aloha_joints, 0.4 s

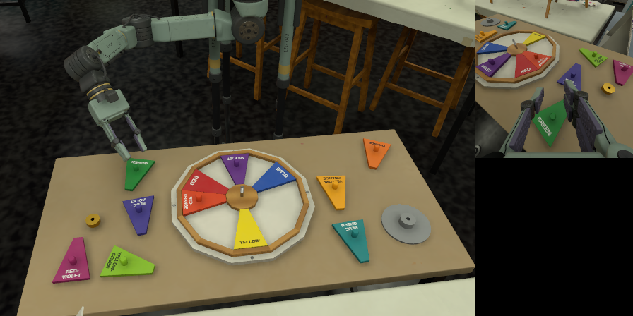R joints 76 89 -73 80 -59 69 -46, 818 -216 103, 52 58 -63, 75 -67 1, 36. Torso joints 588. Base. Camera 1513 145 830, -69 -9 -72, -14 99 0
[1.334, 1.550, -1.277, 1.404, -1.022, 1.212, -0.811, 0.30, 0.588, 0.000, 0.000, 0.000]

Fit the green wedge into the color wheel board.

[1.228, 1.556, -1.246, 1.056, -0.936, 1.562, -1.197, 0.30, 0.588, 0.000, 0.000, 0.000]
